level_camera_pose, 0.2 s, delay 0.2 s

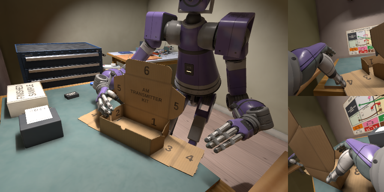R -90 335 618, 78 40 -49, -41 -26 -87, 96, tips 15 -11 123, 21 106 124, 4 106 125, -13 107 121. L 213 326 402, -78 59 -18, 36 67 65, 96, tips 15 12 123, 21 -106 124, 4 -106 125, -13 -107 122. Base. Camera 419, 2 41 91, 100 -5 0
R478584405578540451459474413096t500500500i500500500m500500500r500500500 L553581350422559482536567565096t500500500i500500500m500500500r500500500 B500500500

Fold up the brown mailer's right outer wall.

R477586405579540453458479412096t501504501r488496501 L556584350421557476530570565096t500499500i500501500
